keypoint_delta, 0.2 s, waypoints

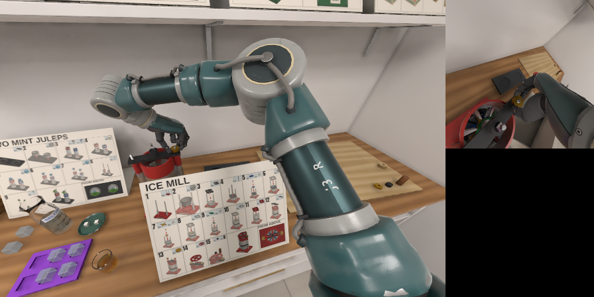R -164 306 405, 0 100 0, 78 0 62, 21, tips 15 28 124, 25 62 126, 6 65 125, -10 42 56, -22 42 51. Base. Head -14 37. Camera 570, 0 61 79, 100 0 0

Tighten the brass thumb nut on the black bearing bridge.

R499500500501501493501501506t499499500i500501500m500501500r500500500l500500500 B500500500
